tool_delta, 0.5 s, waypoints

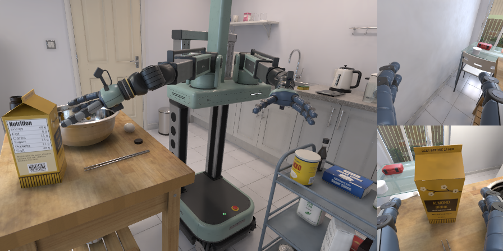R -314 199 579, -87 39 -30, -32 0 95, 126, tips 0 -75 145, 12 74 147, -12 74 146. L 278 178 598, -35 23 -91, -93 0 35, 126, tips 0 75 146, 12 -74 146, -12 -74 147. Camera 386, 2 36 93, 100 -5 0

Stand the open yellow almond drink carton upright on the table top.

R502500497500500500500t500500500i500500500m500500500 Lt500501500i500500500m500500500
